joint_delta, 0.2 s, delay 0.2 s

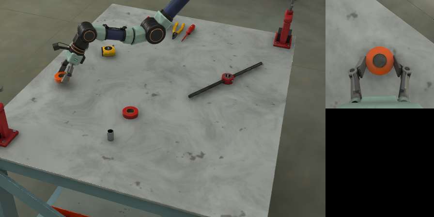R joints -40 37 68 0 -73 0, 514 427 40, 41 34 -85, 64 -77 0, 64. Torso joints 330. Base. Camera -333 1825 1097, 21 -76 -61, -96 -29 4

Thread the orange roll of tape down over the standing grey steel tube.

R499514545499439501491 B500500500
